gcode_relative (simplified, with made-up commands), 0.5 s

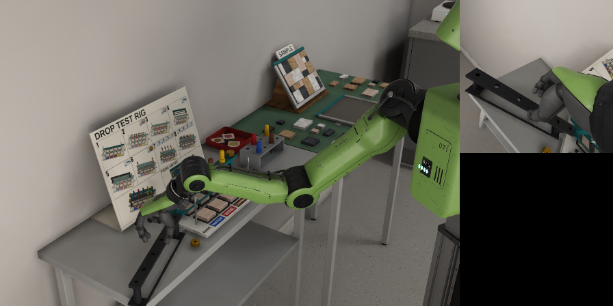R 631 -381 85, 0 0 -100, 78 -62 0, 40, tips 15 19 124, 23 74 125, 6 74 125, -10 40 66. Base. Camera 933 796 972, -35 -81 -47, -92 40 0

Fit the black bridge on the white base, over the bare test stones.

G91 G1 X0.3 Y-1.9 Z-10.5 A0.0 B0.0 C0.2 S40.6
